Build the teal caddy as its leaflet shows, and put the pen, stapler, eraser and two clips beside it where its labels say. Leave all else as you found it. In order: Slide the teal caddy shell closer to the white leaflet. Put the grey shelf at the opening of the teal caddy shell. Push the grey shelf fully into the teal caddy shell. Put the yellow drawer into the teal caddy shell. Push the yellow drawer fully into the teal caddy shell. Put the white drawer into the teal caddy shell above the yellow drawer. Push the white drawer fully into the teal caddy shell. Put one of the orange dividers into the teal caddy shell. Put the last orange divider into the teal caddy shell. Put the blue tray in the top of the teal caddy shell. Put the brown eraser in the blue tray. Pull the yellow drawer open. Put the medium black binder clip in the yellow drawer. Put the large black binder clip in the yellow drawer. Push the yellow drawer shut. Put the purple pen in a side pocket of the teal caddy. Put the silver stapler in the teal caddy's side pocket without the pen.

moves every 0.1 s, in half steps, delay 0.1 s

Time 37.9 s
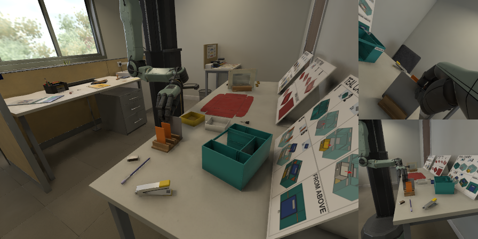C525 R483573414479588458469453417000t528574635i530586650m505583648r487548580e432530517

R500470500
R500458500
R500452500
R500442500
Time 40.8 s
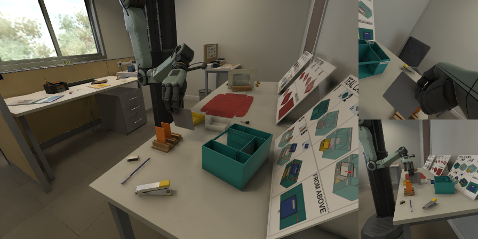C525 R497561402500599487458488410000t528574635i530587650m505582648r487548580e453540498

R547516444544508464500
R540516448544508464500
R530518454544506464500
R520520460545506462500
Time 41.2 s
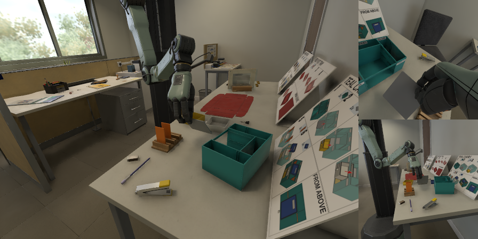C525 R508564392527594520456531416000t528574635i530587650m505582648r487548580e461535477

R508522467545508462500
R501522471544508464500
R493522478542508465500
R487522484539508468500
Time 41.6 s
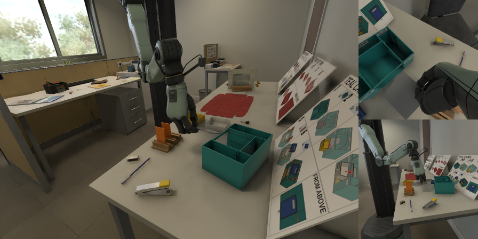C525 R509569386555568549467571438000t528574635i530587650m505582647r487548580e459528461

R484522490533506473500
R483518494529506476500
R486514497521506483500
R490510500516504487500
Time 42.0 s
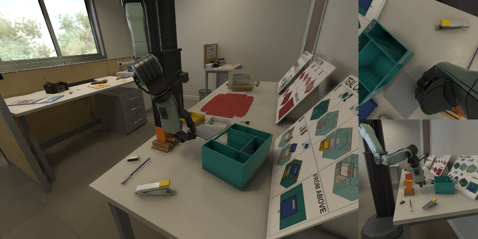C525 R507571385567547558478587455000t528574635i530587650m505582647r487548580e455524453

hold
R498502500
hold
hold
R503518497499502498500
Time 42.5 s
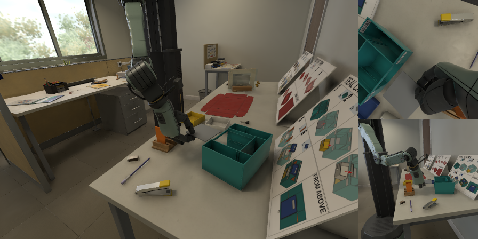C525 R507571385568545559480588457000t528574635i530587650m505582647r487548580e454524452

R506534493500502494500
R506534493500502494500
R506526491499502496500
R508516492
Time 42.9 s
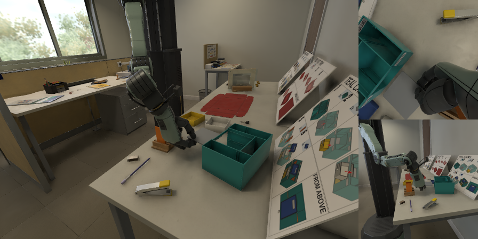C525 R508577384570542558483589457000t528574635i530587650m505582647r487548580e454523451

R508506492498500500500
R505500495498500500500
hold
hold
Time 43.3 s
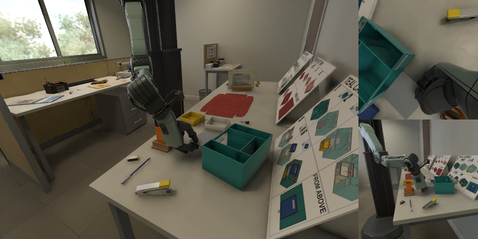C525 R509579382570542558483588456000t528574635i530587650m505582647r487548580e454522450

R501500496
R504498493498502500500
R506498491
R508500494
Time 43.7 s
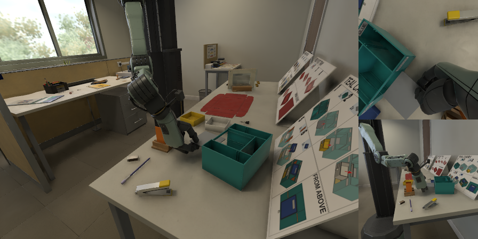C525 R510579381571542557483588456000t528574635i530587650m505582647r487548580e455522449

R508500494
R508500492
R506498491
R506498491
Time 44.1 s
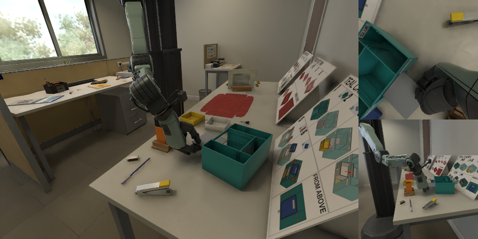C525 R512579379571542557483588456000t528574635i530587650m505582647r487548580e456520447

hold
hold
hold
R509500490500500498500
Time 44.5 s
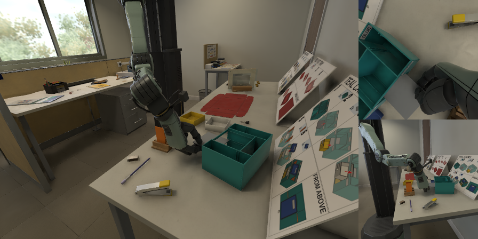C525 R512579379571542557483588456000t528574635i530587650m505582647r487548580e456519447

R520500478
R525500475
R522502479
R511500488
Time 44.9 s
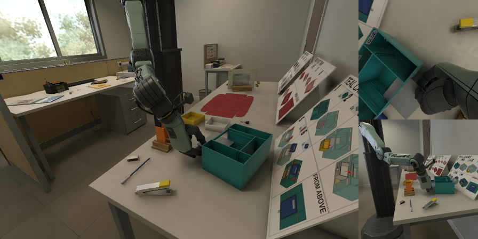C525 R517579374571541557484589456000t528574635i530587650m505582647r487548580e459514440

R503498497
hold
hold
Rt494491506i500508500m500509500
Rt489468514i500515500m500510499
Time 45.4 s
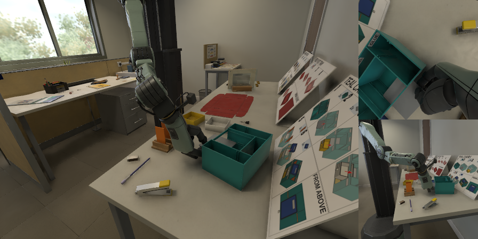C525 R517579374571541557484588456000t528574635i530587650m505582647r487548580e459513440

Rt488462515i500516501m501509499
Rt493471509i500514500m501512501
Rt499499501i499503500m500512502
Rt501511497i498498499m499508502
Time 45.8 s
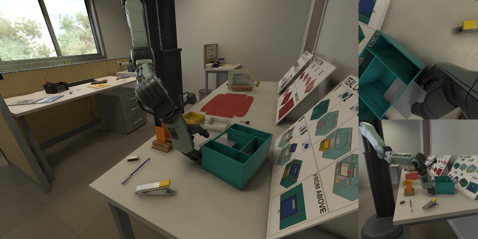C525 R517579374571541557484588456044t516539650i530606650m506600648r487548580e459513440

Rt501512497i498496500
Rt501507498m500500501
Rm500500502
Rm500500502
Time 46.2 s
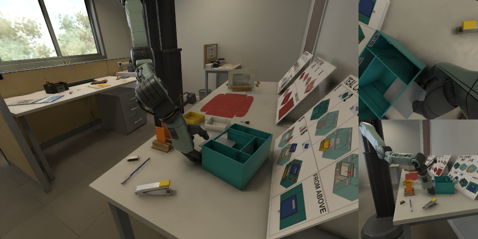C525 R517579374571541557484588456031t518552647i528602650m505602651r487548580e459513440

Rm500500501
Rm500500499
R498500500t501493502i503500500m503498499
R479498501i503496500m503494499
R461494500i502493500m502491500
R454480501i501490500m500490500
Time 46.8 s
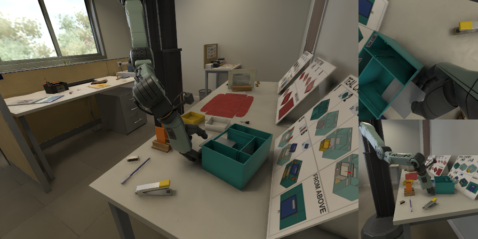C525 R512578374571541557484588456031t519545648i530597650m508594650r487548580e457515441

R456464501i500490500m500490500
R472456505495504503500i500489500m500490500
R487454509489508503500i500489500m500489500
R497452512486508505500i500489500m500489500
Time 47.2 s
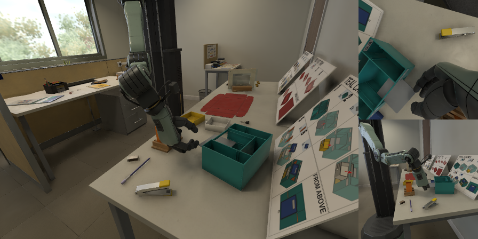C525 R506570374572545552480586453019t519545649i531584650m508582650r487548580e454520447

R499452512486510507500t501498500i500490500m500489500
R503456513482516508500i500490500m500490500
R508458516480518507500t500498500m500495500
R512460519477518509500i500493500m500496500
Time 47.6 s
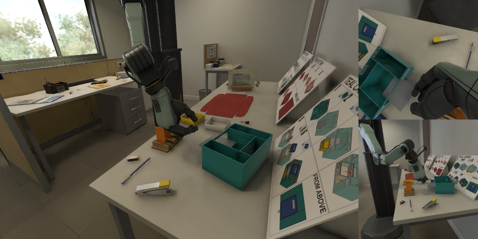C525 R507559377574558534468575443008t520543649i531571650m508570650r487548580e454527458

R513464522472522512500t500505499i500497499m500498499r500500499
R517468525468526513500t500501500i500498500m500499500
R518480527463528516500t500501499i500498499m500498499
R519494530459532517500t501507497i499495498m500495498r500500498
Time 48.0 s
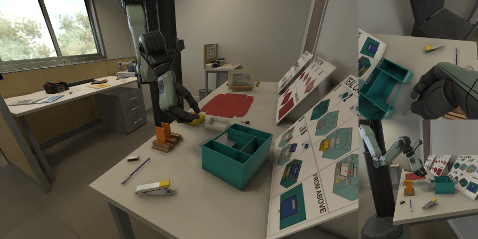C525 R510554380571570507450558435004t519545648i531568650m508568650r487548579e456534473

R519512530459532517500t500500501i500499500m500500501r500500501
R519528530461532515500i500502501m500502501r500500501
R518542527461530515500
R517556525464528514500
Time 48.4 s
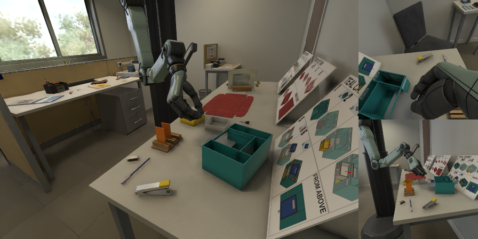C525 R513559385559575469429530436003t519545649i530567650m508568650r487548580e454540492

R517564525466526512500
R517572523468526513500
R519578523468524513500
R518574517473518510500
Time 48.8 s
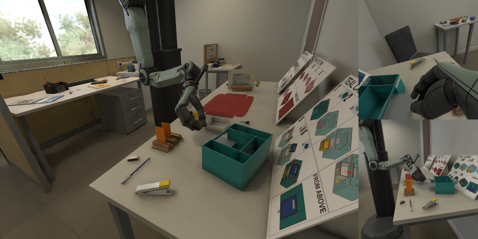C525 R516575389543569441416508447004t519545649i530568650m508568650r487548580e453541500

R517566506482512508500
R518544492491508504500
R521520481
R522508477
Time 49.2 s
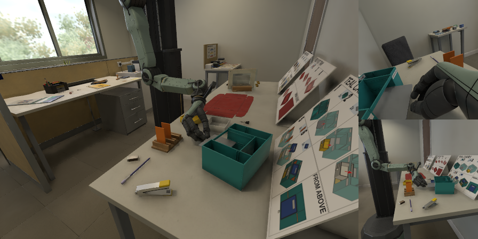C525 R519584387536564432412500452004t519545649i531568650m508568650r487548580e458540497

R522504477
R525504473i500499500
R528504472
R527504474
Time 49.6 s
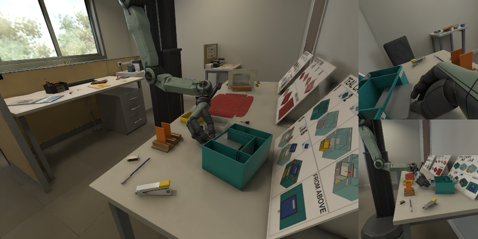C525 R524584382537564432412500452004t519545649i531568650m508568650r487548580e464538492

R523504475
R517498480
R512498486
R506500491
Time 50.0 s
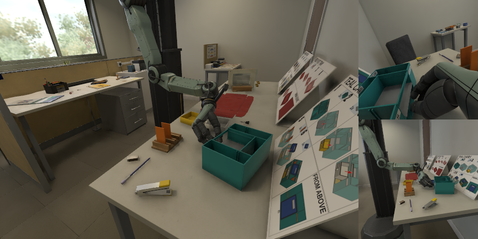C525 R529585377537564433412500452004t519545649i531567650m508568650r487548580e468536487

hold
hold
R485490519
R470476536t500496500i500504500m500503500
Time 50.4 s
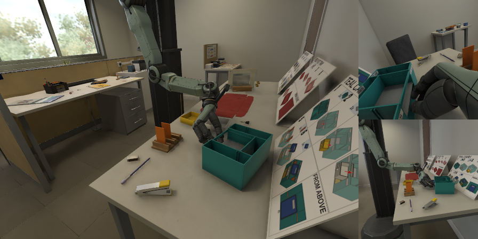C525 R528584378537564433412500452004t519545649i531567650m508568650r487548580e467536488

R464456547t500493500i500507500m500507500
R464440553501498502500t500490500i500510500m500509500
R463448575507492506500t500489500i500511500m500510500
R461464599510488509500t500489500i500511500m500510500
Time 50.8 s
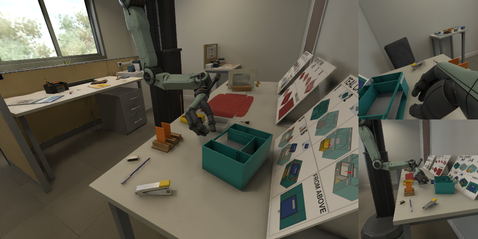C525 R520573391537567436414500450024t519535649i531578650m508578650r487548580e456540499

R458474611512486509500t500489499i500511500m500511500
R455476614512484509500t500489499i500510500m500511500
R457480615512484509500t500489500i500510500m500511500
R457484615514484512500t500489500i500510500m500511500
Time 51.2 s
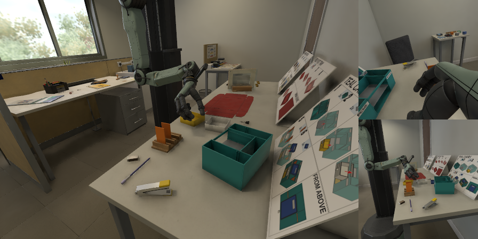C525 R509568420539576447421499439055t519519649i531593650m508594650r487548580e438541512

R457490615514484512500t500489500i500511500m500510500
R457498615514484510500t500489500i500511500m500510500
R459518607514486510500t500489500i500511500m500510500
R464536594512486509500t500489500i500510500m500511500
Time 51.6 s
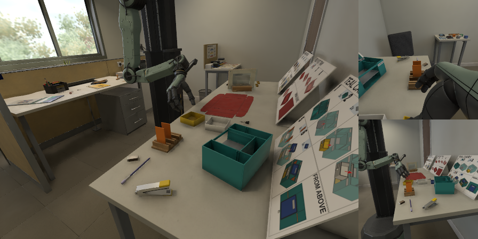C525 R501568442538582458427499432080t519507649i531606650m508606650r487548580e419538516

R473548576511488507500t500489500i500510500m500511500
R479550559509492504500t500489500i500510500m500511500
R483542543507494504500t501490500i500510500m500510500
R488530532505496503500t501492499i500505500m500509500
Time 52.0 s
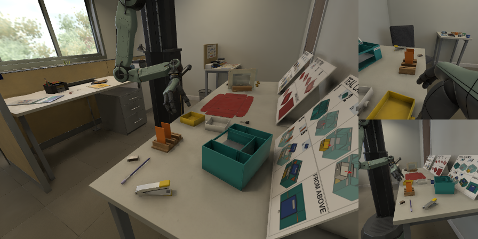C525 R496578456537586464431500427110t519492649i531621650m508620650r487548580e408535514

R493518519i500505499
R499506506502498500500
hold
hold
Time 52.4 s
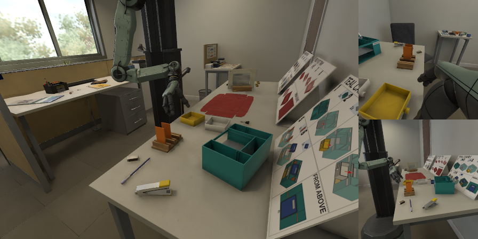C525 R495580458537586466432500426115t520487648i531626649m508625650r487548580e407535513

R523502489500502500500
R545504478500504500500
R545518478501504502500
R533534482
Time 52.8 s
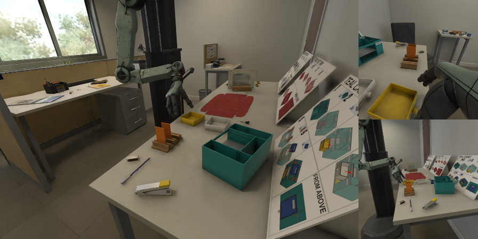C525 R502582455536587466431500428115t520487648i531626649m508626650r487548580e416538513

R519538488500502500500
R508532494
R500518498
hold
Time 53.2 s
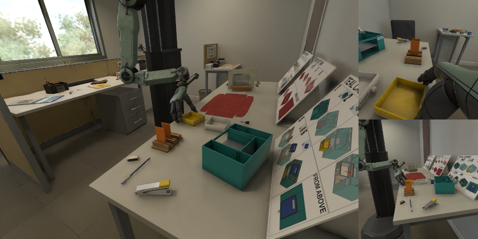C525 R505589453535587465430500429115t520487648i531626649m508626650r487548580e419539513

hold
Rt500503501i500497501m500497500
Rt500506501i500493501m500493500
Rt500509501i500490501m500490500
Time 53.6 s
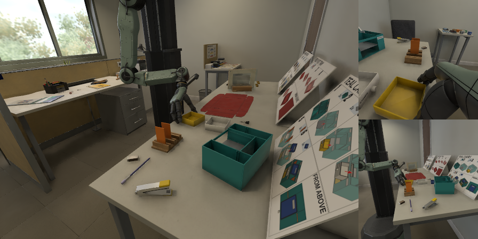C525 R505589453535587465430500429112t520490649i531621650m508623650r487548580e419539513

Rt500510500i500490500m500489500
Rt499510500i500491500m500489500
Ri500495500m500495500
Rt500506501i500499500m500497500r500500499
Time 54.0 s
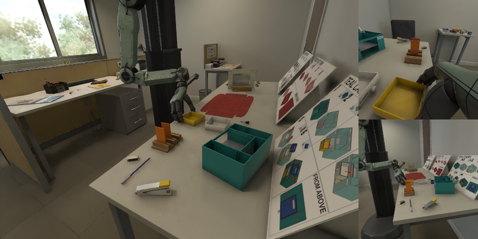C525 R505589453535587465430500429091t519500649i531611650m509611650r487548580e419539513

Rt501516501i500494501m499493500r500500497
Rt502526501i499489501m499488500r500500496
Rt501525500i499488501m499488499r500500496
Rt501525499i499486500m500486499r500500497
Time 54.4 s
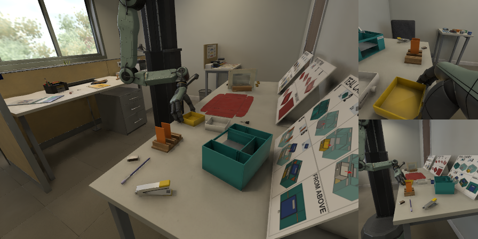C525 R505589453535587465430500429089t520503649i530611650m508611650r487549576e419539513

Rr500500497
Rr500500497
Rt501526500i499488501m499487499r500501497
Rr500501497
R500490500
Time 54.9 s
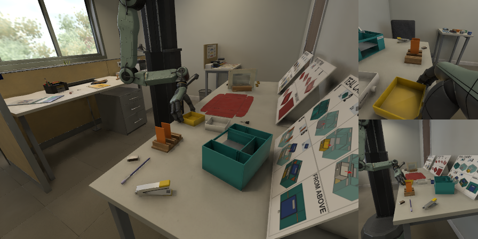C525 R505589453535587465430500429089t520502649i530611650m508610650r487549571e419539513

R500472500r500501497
R501454496
R500440490
R502442467r500501499
